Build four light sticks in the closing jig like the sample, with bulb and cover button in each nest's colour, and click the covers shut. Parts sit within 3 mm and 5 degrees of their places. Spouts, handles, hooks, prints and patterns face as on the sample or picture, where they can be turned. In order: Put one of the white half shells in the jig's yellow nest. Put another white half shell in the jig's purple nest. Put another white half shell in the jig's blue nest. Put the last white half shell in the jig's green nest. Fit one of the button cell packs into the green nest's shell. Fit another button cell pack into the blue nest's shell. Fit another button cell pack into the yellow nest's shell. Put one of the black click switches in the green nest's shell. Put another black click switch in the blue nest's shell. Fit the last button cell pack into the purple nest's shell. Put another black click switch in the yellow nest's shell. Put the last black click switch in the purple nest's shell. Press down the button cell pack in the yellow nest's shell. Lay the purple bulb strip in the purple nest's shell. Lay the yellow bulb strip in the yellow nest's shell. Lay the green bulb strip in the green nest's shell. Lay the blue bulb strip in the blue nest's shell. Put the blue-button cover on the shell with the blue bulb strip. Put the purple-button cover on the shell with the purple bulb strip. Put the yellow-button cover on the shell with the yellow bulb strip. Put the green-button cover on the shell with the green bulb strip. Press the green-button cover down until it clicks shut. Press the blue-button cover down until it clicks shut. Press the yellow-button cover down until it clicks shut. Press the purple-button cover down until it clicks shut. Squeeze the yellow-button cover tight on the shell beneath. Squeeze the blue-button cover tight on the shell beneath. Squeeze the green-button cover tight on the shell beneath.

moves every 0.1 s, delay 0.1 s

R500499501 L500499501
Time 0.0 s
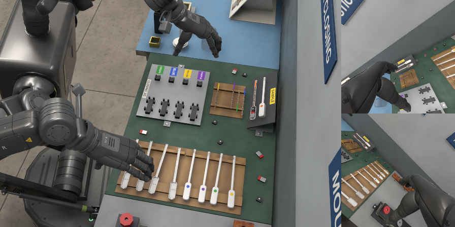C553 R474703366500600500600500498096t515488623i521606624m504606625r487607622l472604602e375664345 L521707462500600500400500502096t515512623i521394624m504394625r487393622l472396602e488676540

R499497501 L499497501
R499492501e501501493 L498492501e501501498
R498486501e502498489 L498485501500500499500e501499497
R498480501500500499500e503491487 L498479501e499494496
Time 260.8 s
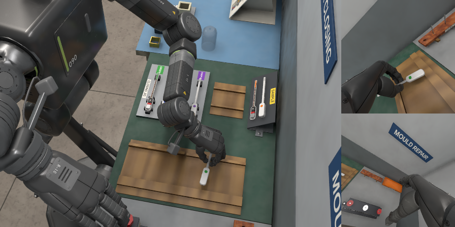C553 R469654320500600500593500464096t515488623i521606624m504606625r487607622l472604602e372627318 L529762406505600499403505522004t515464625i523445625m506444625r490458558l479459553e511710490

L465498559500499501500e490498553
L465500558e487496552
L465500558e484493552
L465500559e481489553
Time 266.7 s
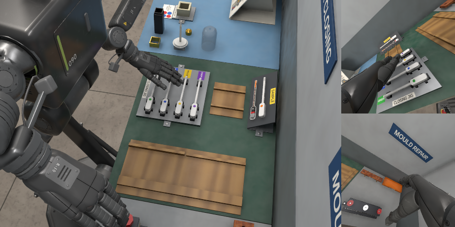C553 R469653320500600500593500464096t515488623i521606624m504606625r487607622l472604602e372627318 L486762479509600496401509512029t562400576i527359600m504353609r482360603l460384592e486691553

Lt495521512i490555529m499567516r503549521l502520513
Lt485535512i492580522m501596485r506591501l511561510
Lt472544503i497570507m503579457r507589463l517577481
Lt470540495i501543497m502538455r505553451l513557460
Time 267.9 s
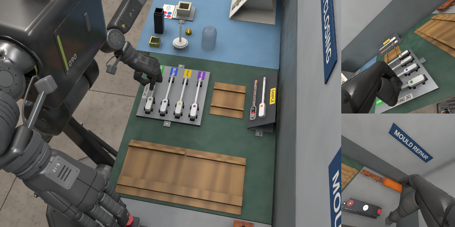C553 R469653320500600500593500464096t515488623i521606624m504606625r487607622l472604602e372627318 L485762475512599496402512513000t521456581i518455624m506456574r490460566l478461560e486694551

L494501479500504491500i500498501
L496503485500503493500
L498504492500502496500
L500503497
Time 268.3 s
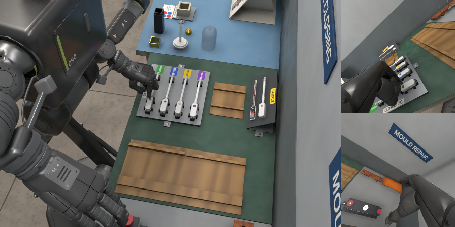C553 R469653320500600500593500464096t515488623i521606624m504606625r487607622l472604602e372627318 L483763468523597495405524518000t521456580i518453624m506456574r490460566l478461560e483704545

L501502500500501500500
hold
hold
hold
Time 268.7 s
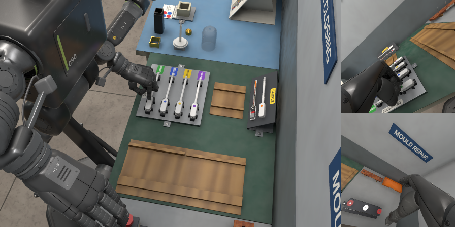C553 R469653320500600500593500464096t515488623i521606624m504606625r487607622l472604602e372627318 L483764467524597495405524519000t521456580i518453624m506456574r490460566l478461560e483705544

hold
L501502500
L501505500
L501507500
L501507500e502503496
L501507500
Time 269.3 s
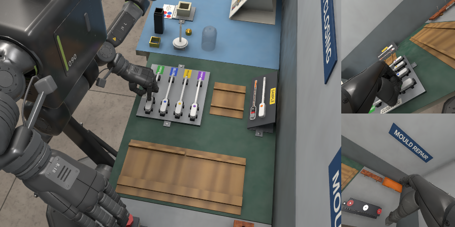C553 R469653320500600500593500464096t515488623i521606624m504606625r487607622l472604602e372627318 L483765467524597495405524519000t521456580i518453624m506456574r490460566l478461560e482705543

L500508501
L500509501
L499513502i499499500
L499514502501500501500
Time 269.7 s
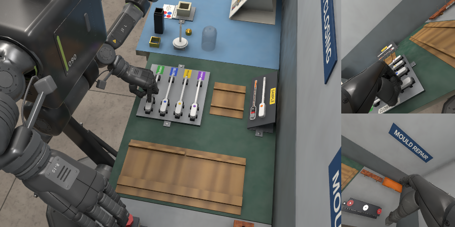C553 R469653320500600500593500464096t515488623i521606624m504606625r487607622l472604602e372628318 L483767467524597494405525519000t521456580i518453624m506456574r490460566l478461560e483706543

L499516503
L499516503i499498501
hold
hold
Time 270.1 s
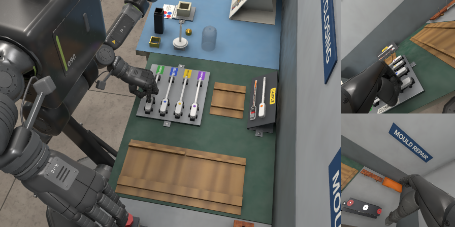C553 R469653320500600500593500464096t515488623i521606624m504606625r487607622l472604602e372628317 L483768467525596493405526518000t521456580i517453624m506456574r490460566l478461560e483706543

Li499497501
hold
L500513502
L501509502
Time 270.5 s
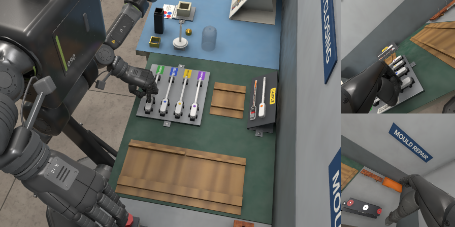C553 R469653320500600500593500464096t515488623i521606624m504606625r487607622l472604602e372628317 L483767467526596493405526518000t521456580i517452624m506456574r490460566l478461560e482706543

L502504502
L502498501i500499500
L503495501
L504492500
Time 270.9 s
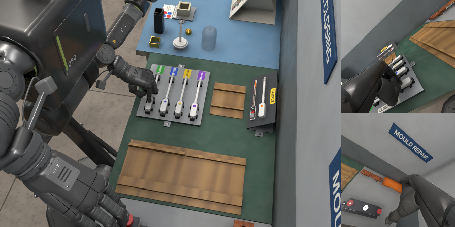C553 R469654320500600500593500464096t515488623i521606624m504606625r487607622l472604602e372628317 L483767467524597494405524519000t521456580i517452625m506456574r490460566l478461560e483706543

L509492498i500498501
L517493496i500498501e510494499
L524495495e513493498
L527499495e513493498
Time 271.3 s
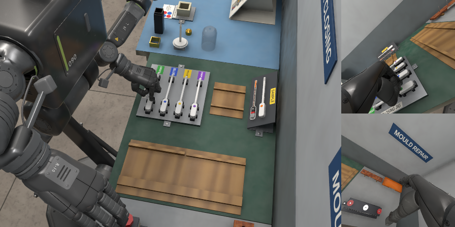C553 R469653320500600500593500464096t515488623i521606624m504606625r487607622l472604602e372628318 L486764466524597495405524519000t521456580i518453624m506456574r490460566l478461560e484705543

L525504496
L518507498
L509509499
L503509500
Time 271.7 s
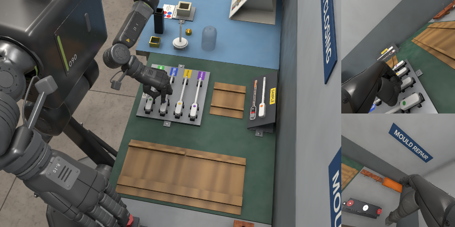C553 R469653320500600500593500464096t515488623i521606624m504606625r487607622l472604602e372628318 L495765465523597495405524519000t521456580i518452625m506456574r490460566l478461560e489702543

L500509500
L499511501
L499514502
L499516502501500501500i500501500
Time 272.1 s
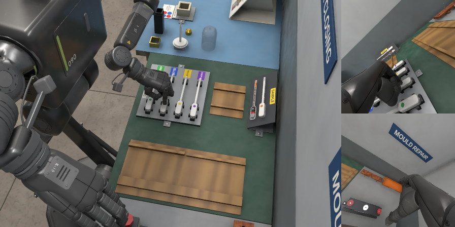C553 R469653320500600500593500464096t515488623i521606624m504606625r487607622l472604602e372628318 L496767465524597494405525519000t521456580i517452625m506456574r490460566l478461560e488703542

L499516503
L499516503
L499516503i499499500
Li499500500
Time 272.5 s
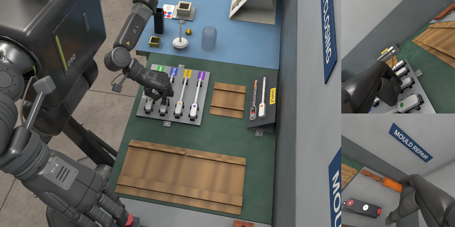C553 R469653320500600500593500464096t515488623i521606624m504606625r487607622l472604602e372628317 L496768464526596493405527518000t521456580i517452624m506456574r490460566l478461560e488703542

hold
L498515503
L499511502i499498501
L500506502
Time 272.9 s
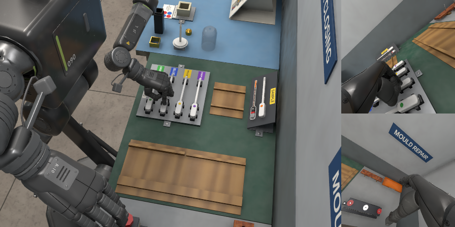C553 R469653320500600500593500464096t515488623i521606624m504606625r487607622l472604602e372628317 L496768464526596493405527518000t521456580i517453624m506456574r490460566l478461560e488703542

L501501501
L502497501i500501500
L503494501
L506491500
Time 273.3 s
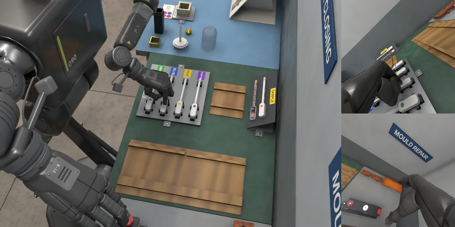C553 R469653320500600500593500464096t515488623i521606624m504606625r487607622l472604602e372628317 L496767464524597495405524519000t521456580i517451625m506456574r490460566l478461560e488703543

L513492498e509493500
L520494496
L525498496
L526502496
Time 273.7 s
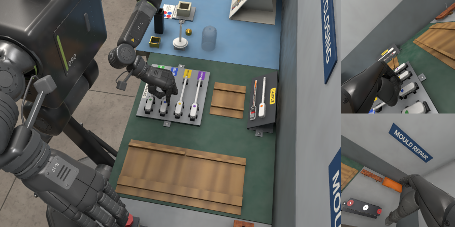C553 R469653320500600500593500464096t515488623i521606624m504606625r487607622l472604602e372627318 L501764464524597495405524519000t521456580i517453624m506456574r490460566l478461560e491701543

L521505497
L513508498
L506509500
L502509500
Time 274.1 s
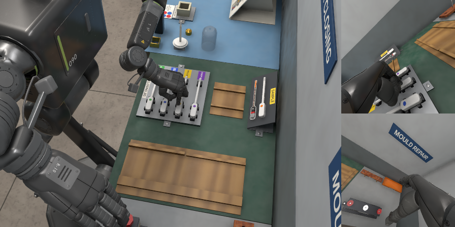C553 R469653320500600500593500464096t515488623i521606624m504606625r487607622l472604602e372627318 L508766462524597495405524519000t521456580i517453624m506456574r490460566l478461560e493700542

L500509501
L498513502
L498515502i500498501
L498516502i500497501
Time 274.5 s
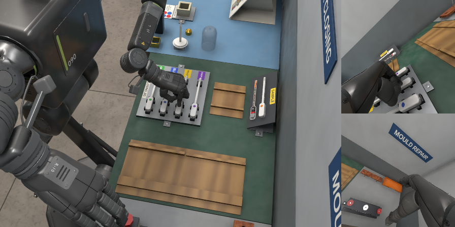C553 R468653320500600500593500464096t515488623i521606624m504606625r487607622l472604602e372627318 L509767462525597494405526519000t521456580i517453624m506456574r490460566l478461560e493700542

L499517502
hold
hold
Li500498501
hold
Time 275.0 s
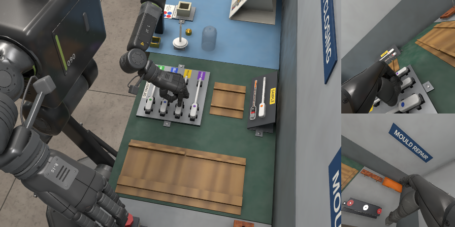C553 R468653320500600500593500464096t515488623i521606624m504606625r487607622l472604602e372627317 L509767462526596494405527518000t521456580i517453624m506456574r490460566l478461560e492700542

L499514502i499497501
L499509501i499496501
L500504500e503500498
L501498500e504498499
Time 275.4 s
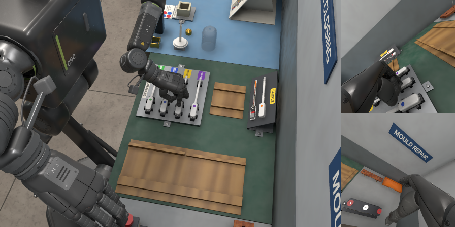C553 R469654320500600500593500464096t515488623i521606624m504606625r487607622l472604602e372628317 L509767462525597494405526519000t521456580i517453624m506456574r490460566l478461560e493700542

L502495500i499495501
L504492500i499496501
L509491498i500498501
L516492497
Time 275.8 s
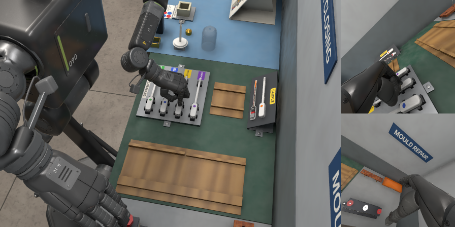C553 R469653320500600500593500464096t515488623i521606624m504606625r487607622l472604602e372627318 L509766462524597495405524519000t521456580i517453624m506456574r490460566l478461560e494699542

L523496495i500499500
L527500495
L524504495
L517507497i500501500
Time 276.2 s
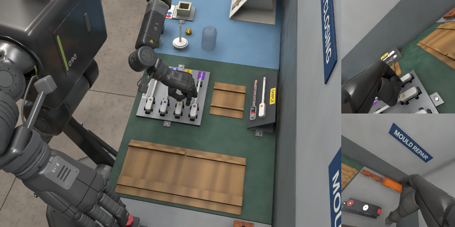C553 R469653320500600500593500464096t515488623i521606624m504606625r487607622l472604602e372627318 L517764460524597495405524519000t521456580i517452624m506456574r490460566l478461560e496697541

L509509499i500502499
L503508500i500501500
L501508500
L499511501i500501500e501503497
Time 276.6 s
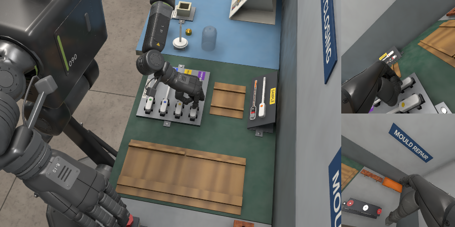C553 R469653320500600500593500464096t515488623i521606624m504606625r487607622l472604602e372627318 L522767460524597495405525519000t521456580i517454624m506456574r490460566l478461560e497698540

L499514502i500498501
L498515502
L498516502
hold
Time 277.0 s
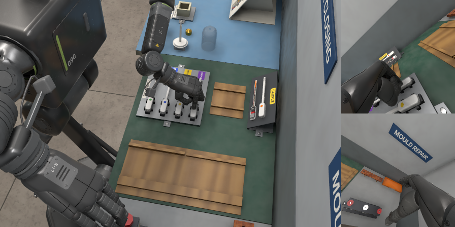C553 R468653320500600500593500464096t515488623i521606624m504606625r487607622l472604602e372627318 L522767459526596494405526519000t521456580i518454624m506456574r490460566l478461560e497698540

Li499497501
hold
Li499496501
hold
L499511502
L500506501i499497501
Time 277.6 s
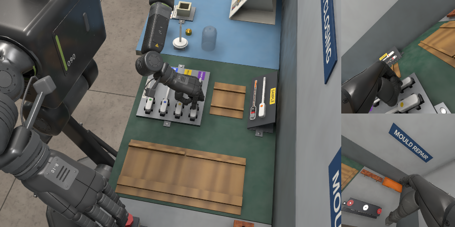C553 R469653320500600500593500464096t515488623i521606624m504606625r487607622l472604602e372628317 L522768459526596494405527518000t521456580i518454624m506456574r490460566l478461560e497698540

L501502501i499497501
L501499500i499496501
L500497500i499495502
L500494500i499494502
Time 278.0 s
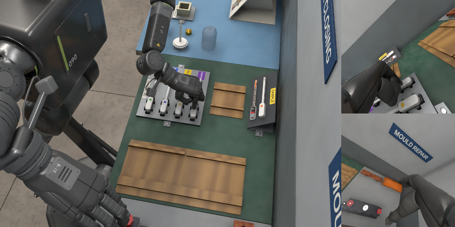C553 R469653320500600500593500464096t515488623i521606624m504606625r487607622l472604602e372628317 L522767459524597495405524519000t521456580i517454624m506456574r490460566l478461560e498698540

L500490501i500498501
L501488501i500502500
L501490500
L501493500
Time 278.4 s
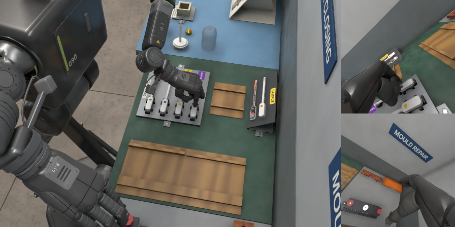C553 R469653320500600500593500464096t515488623i521606624m504606625r487607622l472604602e372628318 L522764460524597495405524519000t521456580i517450625m506456574r490460566l478461560e498697541

hold
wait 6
Lt500499502i500496501m500500501
Lt499502517i498482504m500500511
Lt497519538i501462504m499488533
